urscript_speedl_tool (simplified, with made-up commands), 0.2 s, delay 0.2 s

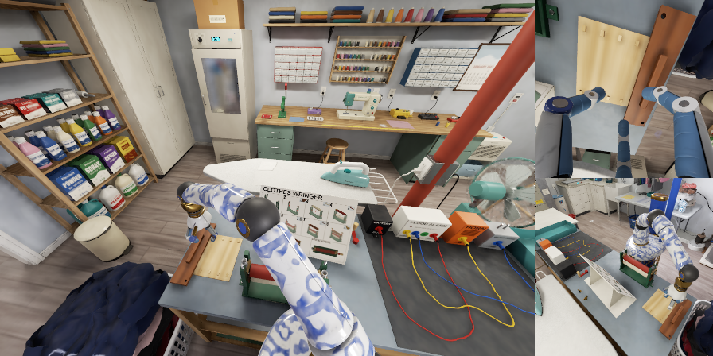R -263 668 433, 0 100 -1, -90 1 44, 60, tips 0 -39 147, 33 19 147, -33 19 147. Base. Camera 1625, 0 63 78, 100 0 0

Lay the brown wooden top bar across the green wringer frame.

speedl(in_tool([0.026, 0.085, 0.041, 0.00, -0.01, -0.35]), a=5)
rq_move(148)
set_thumb([0.000, 0.000, 0.000])
set_index([0.000, 0.000, 0.000])
set_middle([0.000, 0.000, 0.000])
set_base([0.000, 0.000, 0.00])
